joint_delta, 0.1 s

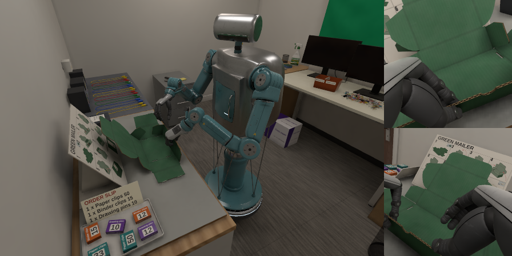R joints 24 19 -21 128 31 -76 33, 470 -70 937, 9 49 -86, 95 20 22, 28, tips 15 25 124, 21 68 125, 4 69 125. L joints 30 20 -37 118 16 -83 61, 483 64 863, 2 -40 -92, -99 -12 3, 0, tips 16 -31 123, 21 -43 123, 4 -48 124. Torso joints 282. Base. Camera 719 895 1493, -33 -78 -54, -92 40 -1

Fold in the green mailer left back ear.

R492455462511376440575501t500500500i500500500m500500500 L497499498487499504499500t503475491i498514492m501507496 B500500500
